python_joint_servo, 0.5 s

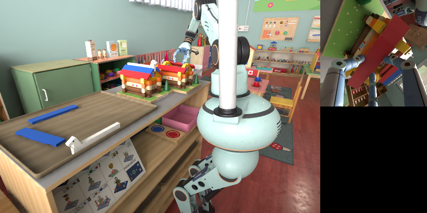R joints 52 49 61 27 96 -155, 379 -362 980, 0 60 -80, -11 80 59, 51, tips 0 -32 148, 27 19 147, -32 15 147. Torso joints 265. Base. Camera -218 783 1197, 51 -76 -40, -83 -56 1
arm.servo_j([0.916, 0.857, 1.071, 0.473, 1.670, -2.712])
arm.gripper.move(0.051)
arm.move_thumb(0.000, -0.032, 0.148)
arm.move_index(0.027, 0.019, 0.147)
arm.move_middle(-0.032, 0.015, 0.147)
torso.move(0.265)
base.move(0.000, 0.000, 0.000)

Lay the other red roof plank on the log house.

arm.servo_j([0.909, 0.850, 1.102, 0.474, 1.645, -2.717])
arm.gripper.move(0.036)
arm.move_thumb(0.000, -0.015, 0.143)
arm.move_index(0.025, 0.008, 0.145)
arm.move_middle(-0.030, 0.006, 0.145)
